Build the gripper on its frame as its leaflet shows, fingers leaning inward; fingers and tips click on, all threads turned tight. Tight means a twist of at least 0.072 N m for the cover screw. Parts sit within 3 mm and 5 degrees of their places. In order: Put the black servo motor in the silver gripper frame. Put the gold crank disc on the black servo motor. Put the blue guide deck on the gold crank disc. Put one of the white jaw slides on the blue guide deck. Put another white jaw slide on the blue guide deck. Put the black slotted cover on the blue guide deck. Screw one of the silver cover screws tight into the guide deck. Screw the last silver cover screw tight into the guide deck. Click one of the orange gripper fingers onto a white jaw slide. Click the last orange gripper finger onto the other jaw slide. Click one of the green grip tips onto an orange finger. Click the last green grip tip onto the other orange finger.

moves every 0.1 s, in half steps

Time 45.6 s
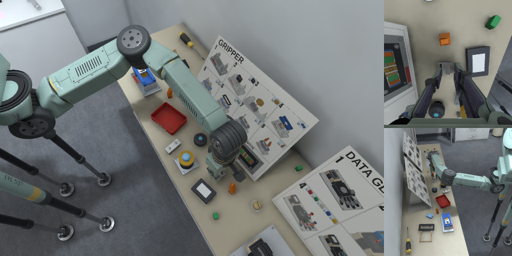C561 R524687308500600500419500441026e465617376

R500518500
hold
R500500500
hold
R500500500500500500474
hold
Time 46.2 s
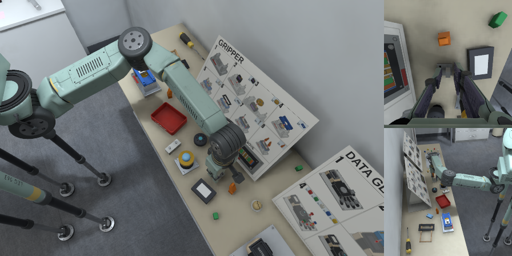C561 R524691308500600500419500441026e465619376

hold
hold
hold
hold
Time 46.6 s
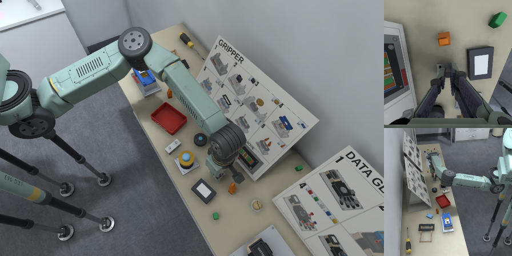C561 R524691308500600500419500441009e465619376

hold
hold
R500498500
R499484502
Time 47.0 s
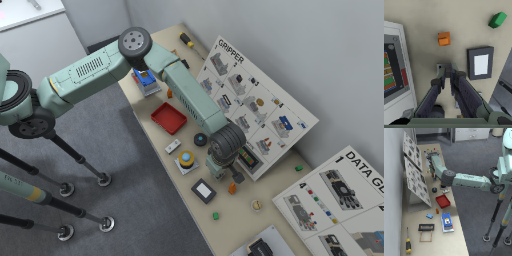C561 R524690308500600500419500441009e465619376

R498464506500498500500
R485440524500490500500
R467426548499480502500
R449440575499468502500e445476573
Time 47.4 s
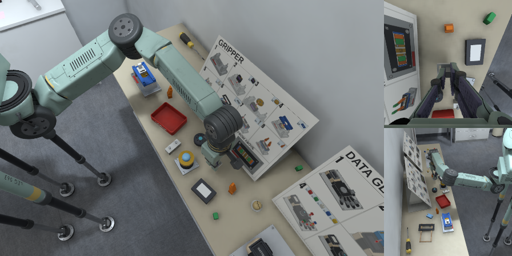C561 R519677315501600500426500433009e460612381

R436464598499458502500e431492594
R429482610499454502500e417494597
R427488610501454503500e414510594
R425492611501454503500e408516587
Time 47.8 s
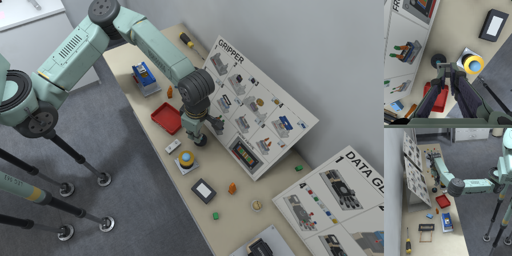C561 R503673338501600500452500412009e443611401

R427492610501454503500
R427492611501452503500
R427492610499452502500
R427492611499452502500
